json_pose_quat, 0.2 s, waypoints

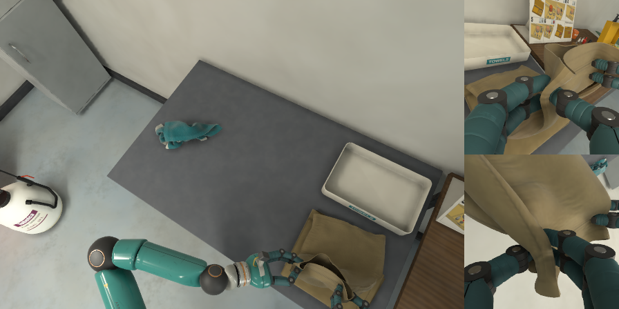R 503 -71 292, 63 69 -36, -59 73 35, 0, tips 0 -10 143, 12 6 146, -12 9 147. L 503 62 290, 64 -68 -36, -59 -73 34, 0, tips 0 12 145, 12 2 145, -12 -1 146. Base. Camera 423 115 1170, 28 29 -92, 53 -84 -10
{"right": {"position": [0.503, -0.071, 0.292], "rotation": [0.468, -0.182, 0.803, 0.321], "gripper": 0.000, "thumb": [0.000, -0.010, 0.143], "index": [0.012, 0.006, 0.146], "middle": [-0.012, 0.009, 0.147]}, "left": {"position": [0.503, 0.062, 0.290], "rotation": [0.318, 0.804, -0.185, 0.468], "gripper": 0.000, "thumb": [0.000, 0.012, 0.145], "index": [0.012, 0.002, 0.145], "middle": [-0.012, -0.001, 0.146]}, "base": [0.000, 0.000, 0.000]}

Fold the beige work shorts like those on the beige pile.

{"right": {"position": [0.489, -0.073, 0.284], "rotation": [0.463, -0.179, 0.805, 0.324], "thumb": [0.000, 0.015, 0.128], "index": [0.012, -0.017, 0.133], "middle": [-0.012, -0.016, 0.133]}, "left": {"position": [0.488, 0.064, 0.281], "rotation": [0.319, 0.808, -0.182, 0.461], "thumb": [0.000, -0.019, 0.126], "index": [0.012, 0.022, 0.133], "middle": [-0.012, 0.019, 0.133]}}
